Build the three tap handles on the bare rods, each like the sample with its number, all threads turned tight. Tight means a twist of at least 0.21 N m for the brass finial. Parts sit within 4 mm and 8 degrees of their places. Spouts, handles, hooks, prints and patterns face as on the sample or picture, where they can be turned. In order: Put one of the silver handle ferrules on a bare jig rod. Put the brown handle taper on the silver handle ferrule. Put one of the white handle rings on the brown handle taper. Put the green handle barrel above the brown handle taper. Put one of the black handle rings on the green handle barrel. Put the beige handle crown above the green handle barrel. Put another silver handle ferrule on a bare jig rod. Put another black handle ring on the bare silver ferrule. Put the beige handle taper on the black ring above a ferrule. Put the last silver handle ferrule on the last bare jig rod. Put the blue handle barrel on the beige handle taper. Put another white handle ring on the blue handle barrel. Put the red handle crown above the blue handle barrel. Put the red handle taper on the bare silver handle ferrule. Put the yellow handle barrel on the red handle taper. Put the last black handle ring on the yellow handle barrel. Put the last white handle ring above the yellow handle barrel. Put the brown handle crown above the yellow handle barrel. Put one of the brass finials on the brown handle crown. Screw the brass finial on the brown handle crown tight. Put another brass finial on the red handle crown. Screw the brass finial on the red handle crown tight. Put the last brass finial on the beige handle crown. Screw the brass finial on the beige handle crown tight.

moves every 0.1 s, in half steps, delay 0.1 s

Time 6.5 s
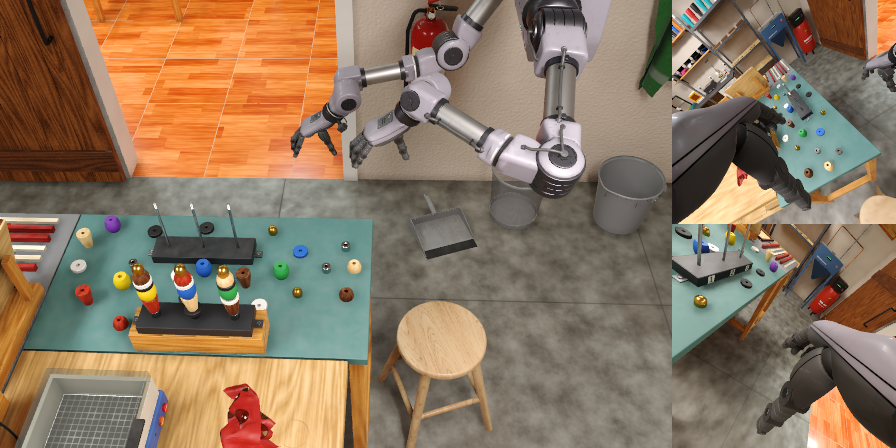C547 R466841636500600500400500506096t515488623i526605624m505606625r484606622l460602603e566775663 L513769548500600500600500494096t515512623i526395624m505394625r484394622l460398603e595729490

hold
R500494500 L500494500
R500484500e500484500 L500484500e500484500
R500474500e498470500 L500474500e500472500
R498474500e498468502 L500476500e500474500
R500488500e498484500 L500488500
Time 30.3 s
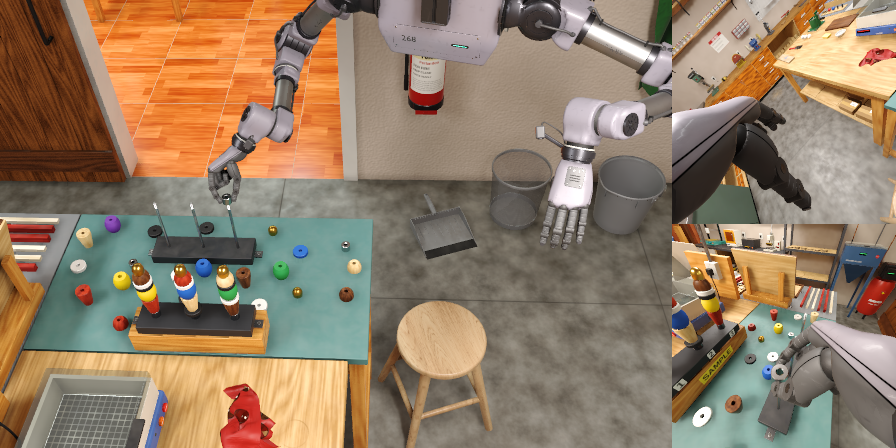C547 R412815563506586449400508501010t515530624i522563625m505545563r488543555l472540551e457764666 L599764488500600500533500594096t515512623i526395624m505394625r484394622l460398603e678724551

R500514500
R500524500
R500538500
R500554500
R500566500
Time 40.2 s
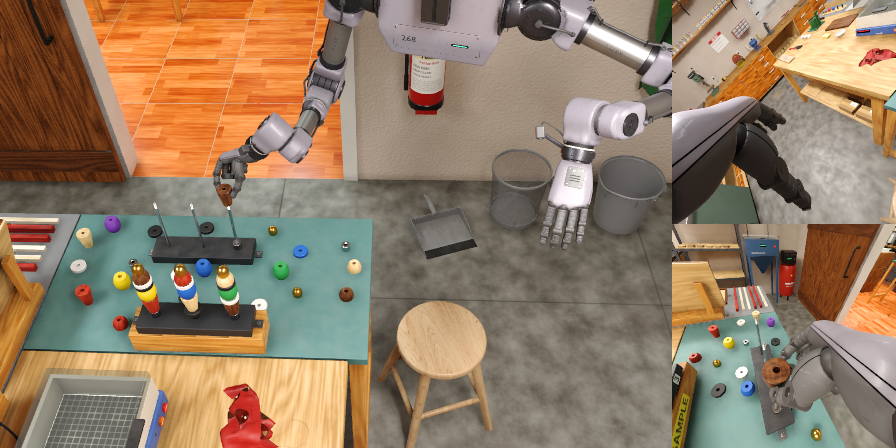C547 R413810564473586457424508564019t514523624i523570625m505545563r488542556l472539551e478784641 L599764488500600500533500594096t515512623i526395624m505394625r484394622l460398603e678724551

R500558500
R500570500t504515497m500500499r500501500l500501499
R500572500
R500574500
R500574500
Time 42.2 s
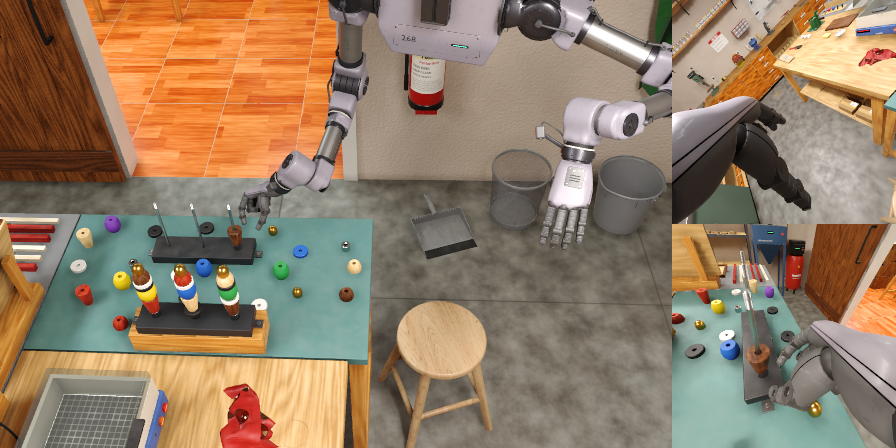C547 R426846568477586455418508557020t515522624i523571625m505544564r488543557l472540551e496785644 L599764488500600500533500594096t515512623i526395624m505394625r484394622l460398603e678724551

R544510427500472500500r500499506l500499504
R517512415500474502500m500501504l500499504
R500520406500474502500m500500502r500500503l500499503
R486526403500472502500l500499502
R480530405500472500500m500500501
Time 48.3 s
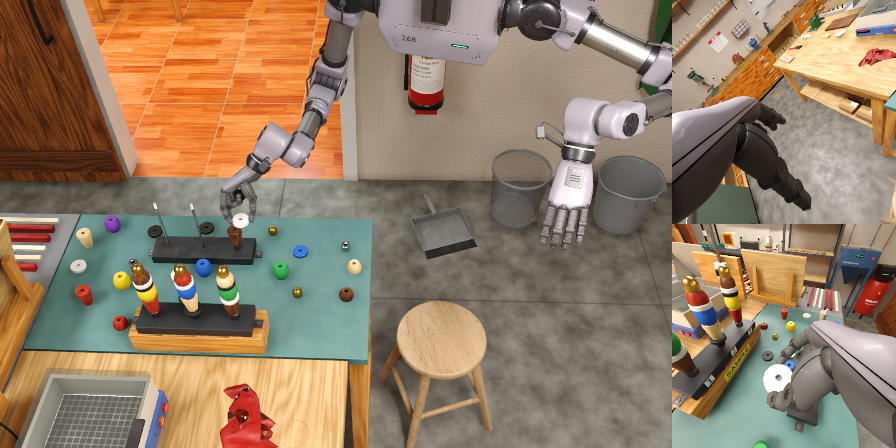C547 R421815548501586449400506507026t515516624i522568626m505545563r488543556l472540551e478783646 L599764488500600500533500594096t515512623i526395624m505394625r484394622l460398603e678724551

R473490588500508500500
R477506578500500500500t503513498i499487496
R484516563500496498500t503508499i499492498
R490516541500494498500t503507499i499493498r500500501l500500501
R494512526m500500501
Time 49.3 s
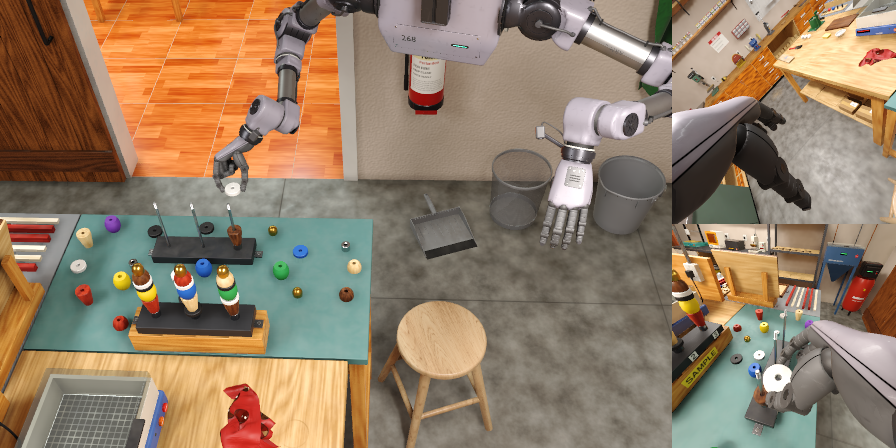C547 R414815573500586449401506511027t516515624i522568626m505545565r488542557l472540552e456758674 L599764488500600500533500594096t515512623i526395624m505394625r484394622l460398603e678724551

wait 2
R495502486
R490502471
R488502463
R488502465
R490504471
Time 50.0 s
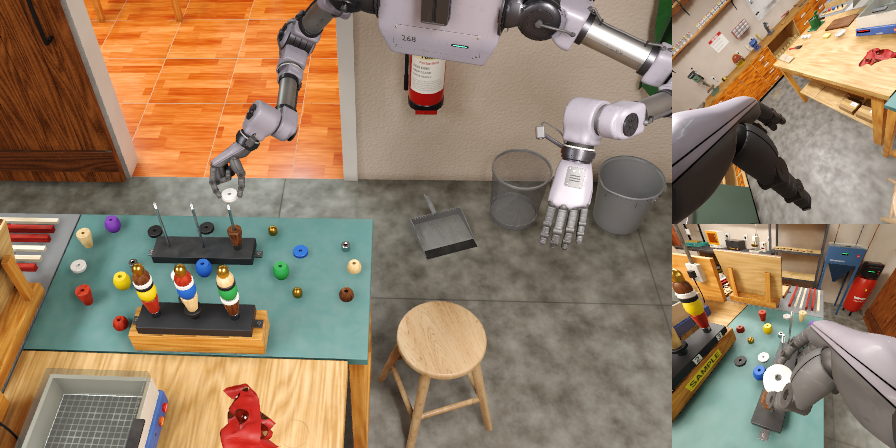C547 R412815567500586449401506511027t516515624i522568626m505545565r488542557l472540552e459764668 L599764488500600500533500594096t515512623i526395624m505394625r484394622l460398603e678724551

R493504480502500502500
R496504492
R500506498
R500510500
R500514500
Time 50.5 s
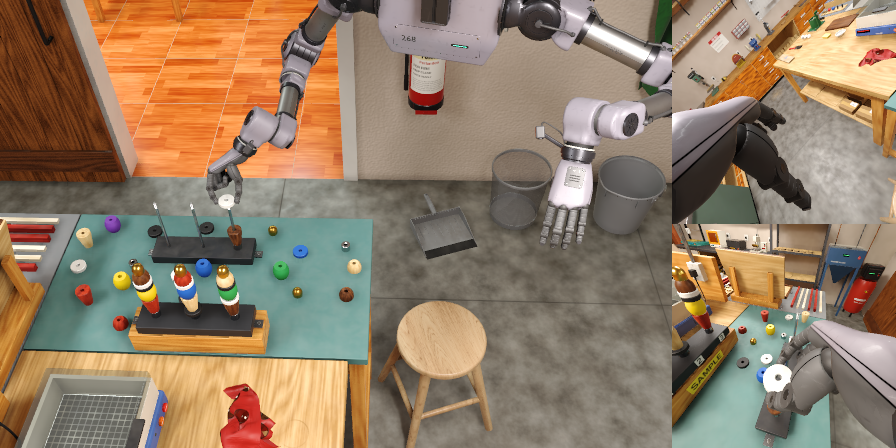C547 R411817563500587450401506511027t516515624i522568626m505545565r488542557l472540552e462769663 L599764488500600500533500594096t515512623i526395624m505394625r484394622l460398603e678724551

R500524500
R500536500
R500548500
R500556500
R500564502
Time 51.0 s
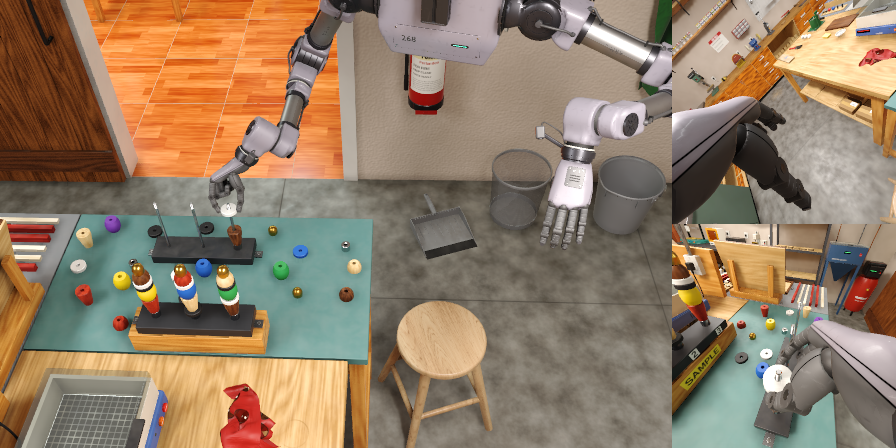C547 R411826563500587450401506511027t516514624i522568625m505545565r488542557l472540552e467773660 L599764488500600500533500594096t515512623i526395624m505394625r484394622l460398603e678724551

R498562500
R498556500
R500546502
R500532502
R498520500i499494499l500499501
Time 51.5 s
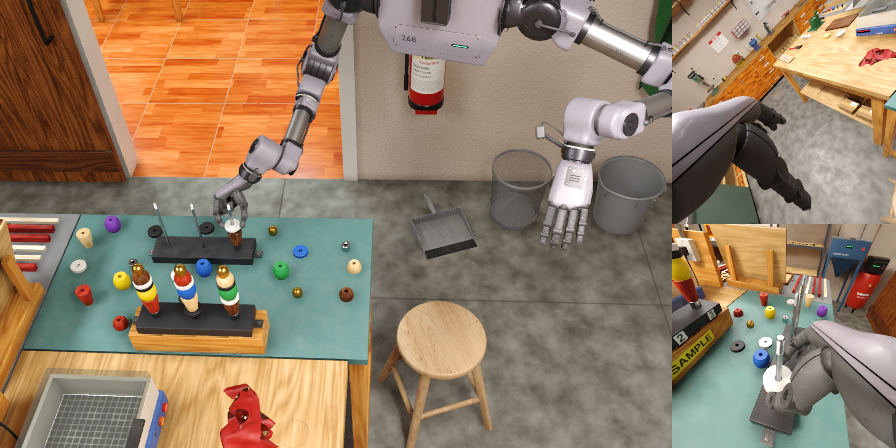C547 R411841563500587450401506511027t516514624i522568625m505545565r488542557l472540552e473778655 L599764488500600500533500594096t515512623i526395624m505394625r484394622l460398603e678724551

R498510500
hold
Rt500511499i499493498
Rt500512499i499491498m500500499r500501500l500501499
Rt500514498i499490497m500500498r500501499
Rt501515498i499489497
Rt501517498i499488497l500500499
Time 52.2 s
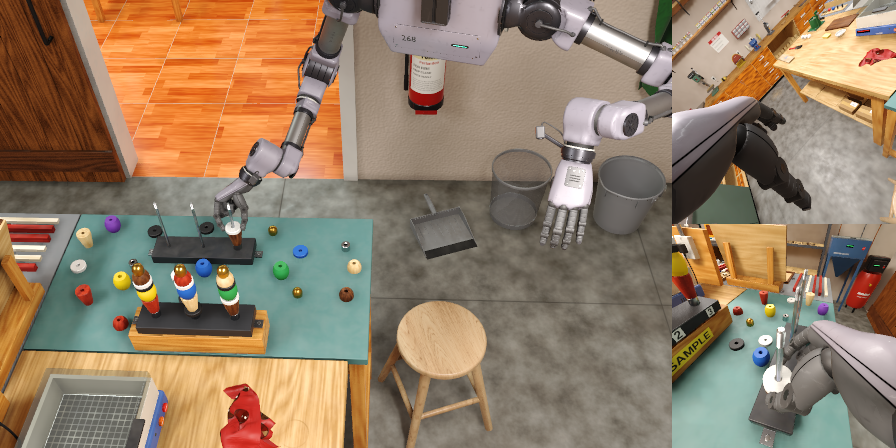C547 R410843563500586450401506511027t516514624i522567625m505545564r488543557l472540552e474779654 L599764487500600500533500594096t515512623i526395624m505394625r484394622l460398603e678724551

Ri499487497r500500499
Rt501517498
Ri499487496
hold
Rt501515498i499488496
R503496520t500507500i499495499
R507488544t500499500i500500501
R520488561500496500500i500500501
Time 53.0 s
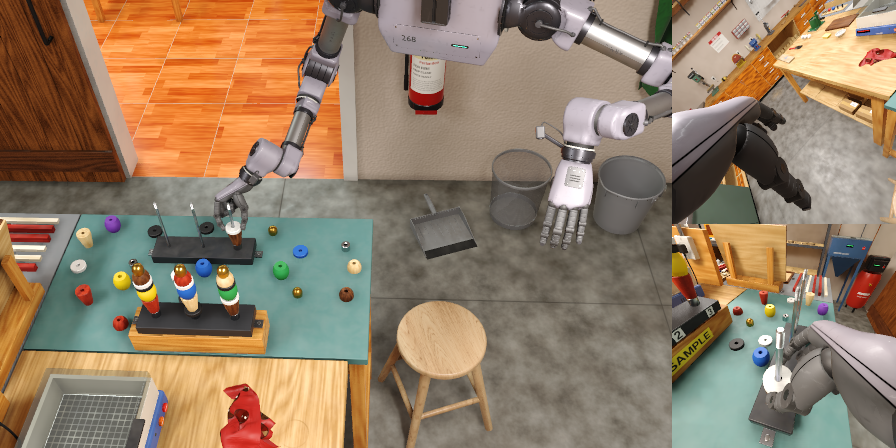C547 R411842564500586450401506510027t516514624i522567626m505545563r488543556l472540551e474778655 L599764487500600500533500594096t515512623i526395624m505394625r484394622l460398603e678724551

R536490560500490500500i500501500
R553498541500486500500t500496500i501508500m500499505r500498504l500499504
R561508518500484500500t499494500i501512499m500500506r500499505
R573520486498484500500t499493500i501513500m500500506r500499505l500499504
R580530459498488500500t500496500m500500506r500499506l500499504
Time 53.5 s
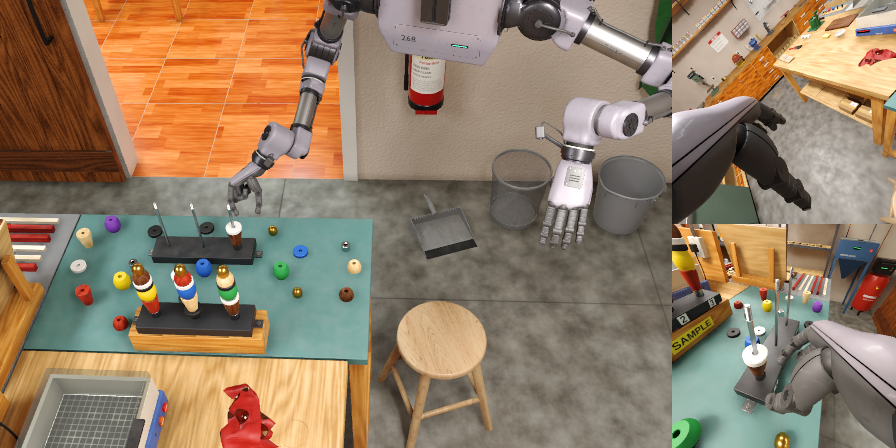C547 R421841576504587450400505502032t515512624i523573626m505544567r488541559l473539554e477772669 L599764488500600500533500594096t515512623i526395624m505394625r484394622l460398603e678724551

R576536437500500500500t500499500m500499505r500499505l500499504
R568540426500510500500t500502500r500499504
R554536425500514500500t500503500m500500502
R542532431500516500500t500503500r500500501l500500501
R529522450500514500500
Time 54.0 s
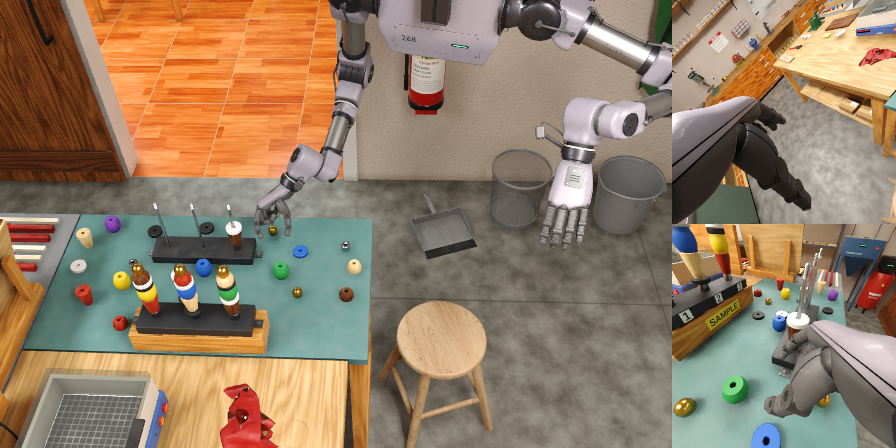C547 R440851560502586450400505503038t515509624i524581626m505543574r489540565l473538559e500783652 L599764488500600500533500594096t515512623i526395624m505394625r484394622l460398603e678724551

R518514469500510500500
R509508485500506500500
R502502496
hold
hold
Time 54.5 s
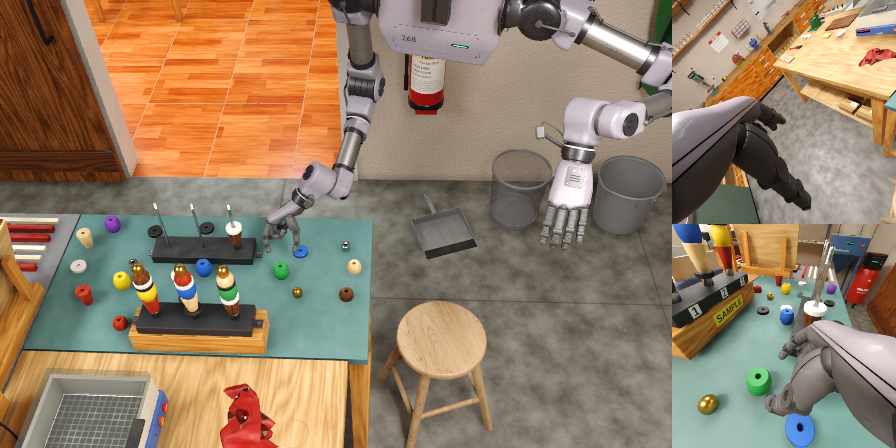C547 R445854552498587450401505512037t515511624i524581626m505544574r489540566l473538559e506785641 L599764488500600500533500594096t515512623i526395624m505394625r484394622l460398603e678724551

hold
R497516482500500498500
R496530464
R496538460
R496540470
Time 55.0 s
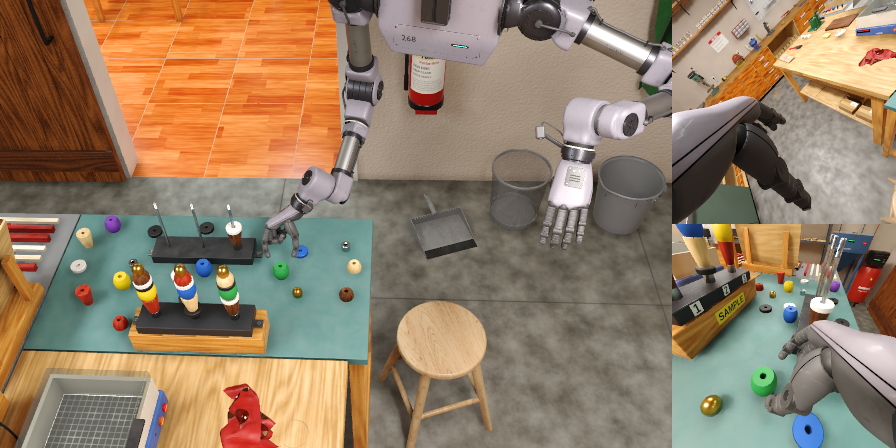C547 R444857548499586450401505512037t515511624i524581626m505544574r489540566l473538559e504786637 L599764488500600500533500594096t515512623i526395624m505394625r484394622l460398603e678724551

R497534482
R498522492
R500512498
R500504500
hold
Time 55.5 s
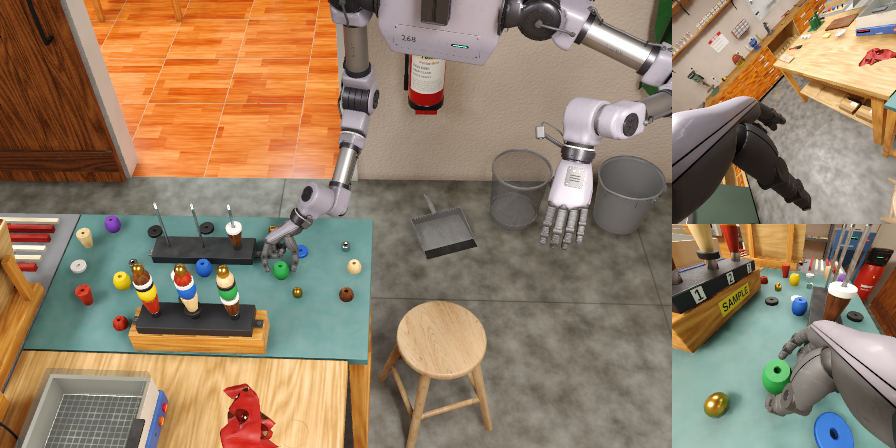C547 R444865543499586450401505512037t515511624i524581626m505544574r489540566l473538559e501787630 L599764488500600500533500594096t515512623i526395624m505394625r484394622l460398603e678724551

hold
R500500500
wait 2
Rt500502500i500497500
Rt500504500i500496500
Ri500495500
Rt500504500i500494500
Rt500503500i500494500
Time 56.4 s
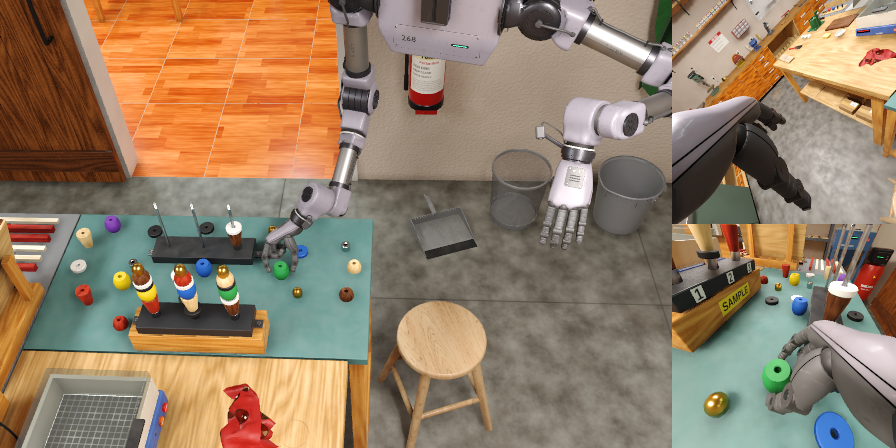C547 R444865543499586450401505512032t515514624i523578626m505544574r489540566l473538559e501787630 L599764488500600500533500594096t515512623i526395624m505394625r484394622l460398603e678724551

Rt500503500i500494500
Rt500504500i500493500
Rt500501500i500497499
Rt500506499i499493498m500500499r500500499
Rt501512498i499488497m500500497r500500497l500500497
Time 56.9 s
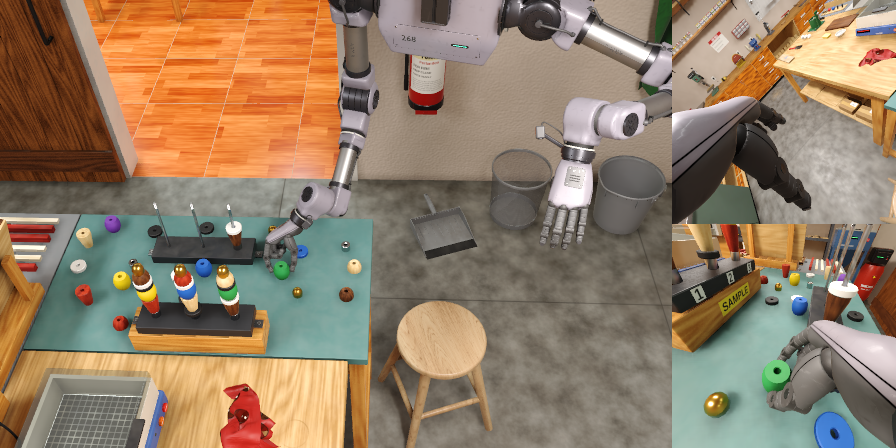C547 R444865543499586450401505512027t515516625i523572626m505544574r489540566l473538559e501787630 L599764488500600500533500594096t515512623i526395624m505394625r484394622l460398603e678724551

Rt501516497i499486496
Rm500500497r500500497
R500486500i499485496m500500497r500500497l500500498
R500464502500498500500t503515498m500500497l500500498
R494438508500494500500m500500497r500500497l500500498
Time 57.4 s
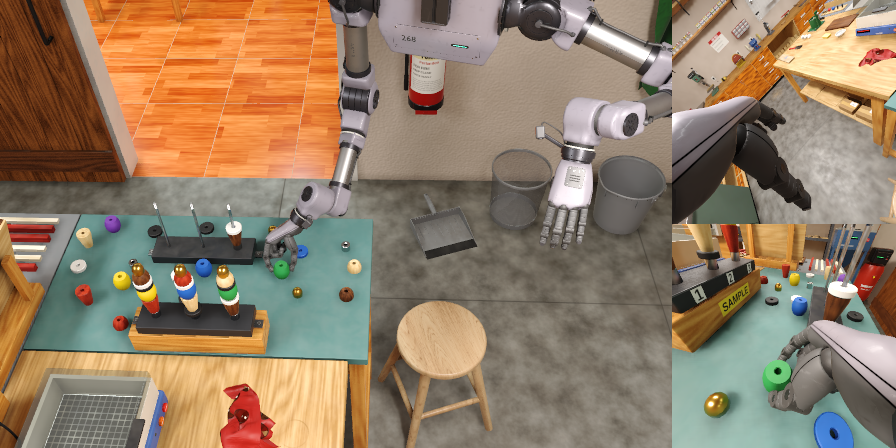C547 R444864543499586450401505512025t514517624i523571625m505544570r489540562l473538556e502787631 L599764488500600500533500594096t515512623i526395624m505394625r484394622l460398603e678724551

R485416521500488500500
R478408535500484500500m500500497r500501497l500501498
R473408544500482500500
R469412548500484500500
R463414552500488500500m500500497r500501498l500501498
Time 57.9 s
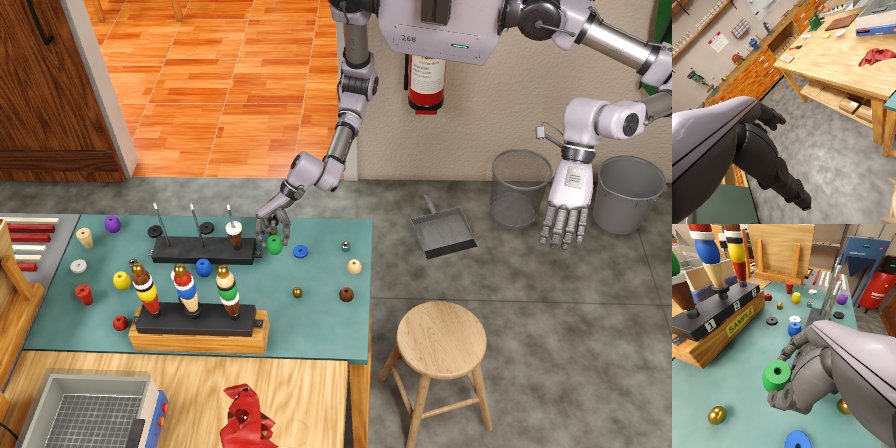C547 R440843551505586450400506500025t514517624i523570625m505544566r488541558l473539553e500785645 L599764488500600500533500594096t515512623i526395624m505394625r484394622l460398603e678724551

R459420555
R455420555
R451428551500504500500m500501499r500501499l500501499
R441434548500510500500
R438444540500514500500
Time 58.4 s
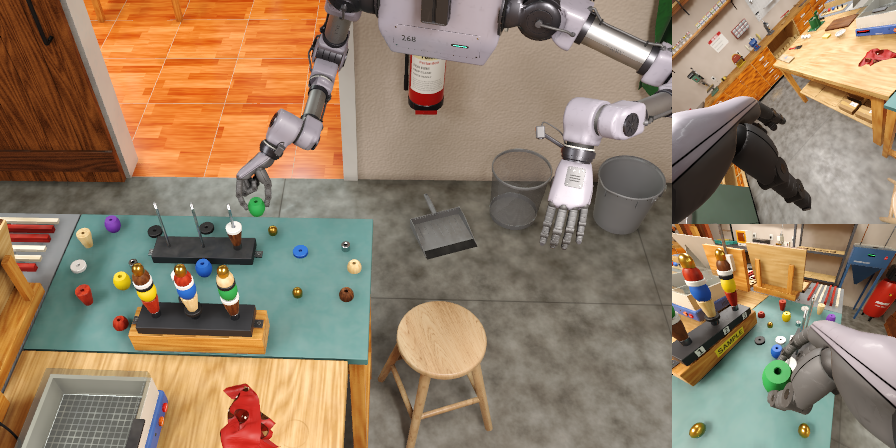C547 R428821565507586450400506496025t514517624i523570625m505544563r488542556l472540551e478773668 L599764488500600500533500594096t515512623i526395624m505394625r484394622l460398603e678724551

R440460530500516500500
R451474519500516500500
R467486510500514500500
R482494503
R492498502
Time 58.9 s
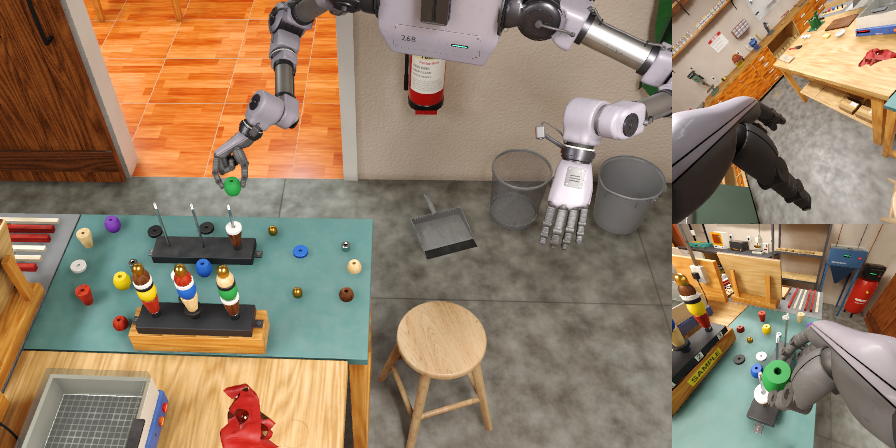C547 R414811572501586449401507509025t514517624i523570625m505545563r488543555l472540551e452754674 L599764488500600500533500594096t515512623i526395624m505394625r484394622l460398603e678724551

hold
hold
hold
hold
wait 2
R497500486
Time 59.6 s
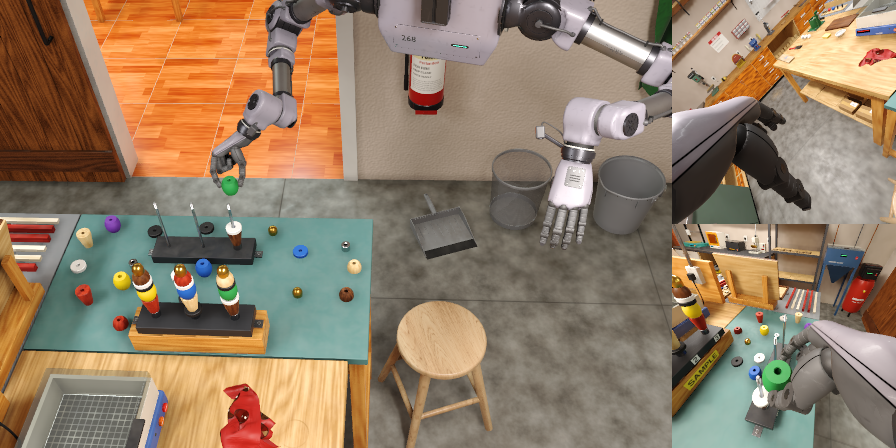C547 R413811573500586449401506510025t514517624i523570625m505545563r488543555l472540551e450753674 L599764488500600500533500594096t515512623i526395624m505394625r484394622l460398603e678724551

R494500472
R494502464
R494502464500502500500
R494504472
R497504482
